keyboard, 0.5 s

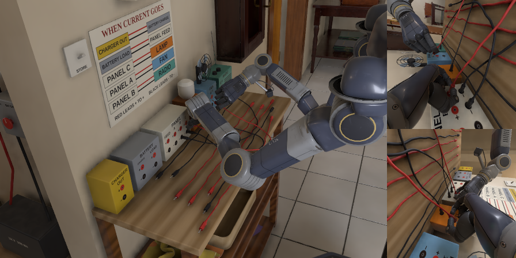R 44 668 1254, -70 63 34, -44 0 -90, 2, tips 17 34 106, 19 57 108, 7 45 63, -11 43 55, -22 42 51. L -62 692 1158, -55 75 37, -57 0 -82, 1, tips 21 -34 107, 19 -56 107, 6 -45 63, -10 -43 56, -22 -42 51. Base. Camera 757, -4 52 85, 100 7 0

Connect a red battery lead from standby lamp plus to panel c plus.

R> x2 L> a3 w2 i4 j5 x1 thumb 0 -1 -1
